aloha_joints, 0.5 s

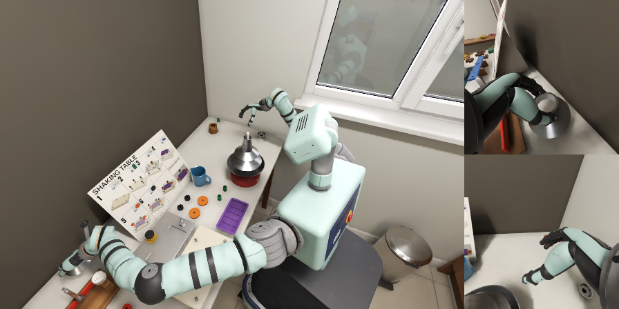R joints 55 48 3 115 96 -121 108, 559 -225 272, 17 56 -81, 96 -29 0, 66, tips 12 0 105, 18 79 105, 3 79 105. L joints 65 82 -69 65 63 -65 154, 607 665 83, 60 12 -79, 19 -98 0, 41, tips 13 -11 105, 17 -63 105, 4 -65 105. Torso joints 185. Base. Camera -19 501 898, 49 -54 -69, -73 -68 0
[1.136, 1.431, -1.210, 1.134, 1.100, -1.132, 2.690, 0.51, 0.013, -0.011, 0.105, 0.017, -0.063, 0.105, 0.004, -0.065, 0.105, 0.964, 0.830, 0.048, 2.000, 1.684, -2.110, 1.888, 0.82, 0.012, 0.000, 0.105, 0.018, 0.079, 0.105, 0.003, 0.079, 0.105, 0.185, 0.000, 0.000, 0.000]

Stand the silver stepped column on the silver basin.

[1.144, 1.730, -1.156, 1.610, 1.166, -1.153, 2.638, 0.32, 0.014, -0.035, 0.100, 0.017, -0.046, 0.101, 0.004, -0.055, 0.103, 0.961, 0.827, 0.049, 1.999, 1.679, -2.108, 1.884, 0.82, 0.012, 0.000, 0.105, 0.017, 0.079, 0.105, 0.003, 0.079, 0.105, 0.186, 0.000, 0.000, -0.001]
